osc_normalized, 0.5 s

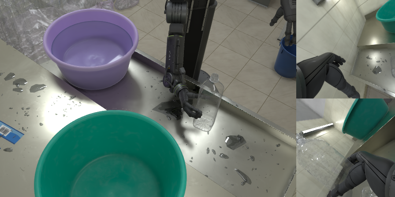R 561 -226 32, 69 71 13, 71 -70 5, 76, tips 14 -9 104, 18 81 106, 3 78 106, -11 78 102, -23 78 90. L 568 -27 358, 0 0 -100, -100 0 0, 81, tips 13 10 103, 18 -89 104, 3 -90 105, -11 -90 102, -24 -88 86. Camera 1198 -660 951, -61 20 -77, 26 96 4

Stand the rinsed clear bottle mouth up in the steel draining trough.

[0.001, -0.001, -0.002, 0.000, 0.000, 0.000, -0.99, -0.001, -0.065, -0.029, 0.001, 0.057, -0.014, 0.000, 0.073, -0.006, 0.000, 0.067, -0.006, -0.001, 0.049, -0.026, 0.000, 0.000, 0.000, 0.000, 0.000, 0.000, -1.00, 0.000, 0.000, 0.000, 0.000, 0.000, 0.000, 0.000, 0.000, 0.000, 0.000, 0.000, 0.000, 0.000, 0.000, 0.000]
